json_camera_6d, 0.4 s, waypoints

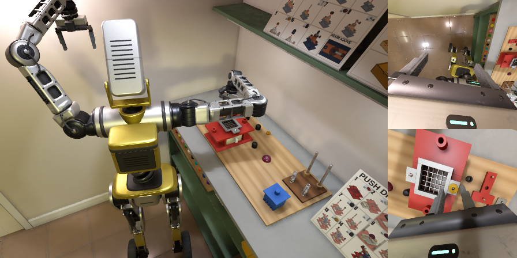R 183 -99 1364, -18 87 47, -80 -41 45, 36. L -495 -359 1037, 0 75 66, 99 -10 12, 110. Base. Camera 987, 0 -75 -66
{"right": {"position": [0.183, -0.099, 1.364], "rotation": [-0.578, 0.294, -0.761, -0.797, -0.405, 0.448], "gripper": 0.036}, "left": {"position": [-0.495, -0.359, 1.037], "rotation": [-0.158, -0.654, 0.740, 0.987, -0.103, 0.120], "gripper": 0.110}, "base": [0.000, 0.000, 0.000]}

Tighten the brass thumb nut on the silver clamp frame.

{"right": {"position": [0.179, -0.094, 1.365], "rotation": [-0.365, 0.607, -0.706, -0.931, -0.248, 0.268], "gripper": 0.036}, "left": {"position": [-0.495, -0.359, 1.037], "rotation": [-0.159, -0.654, 0.740, 0.987, -0.104, 0.120], "gripper": 0.110}, "base": [0.000, 0.000, 0.000]}
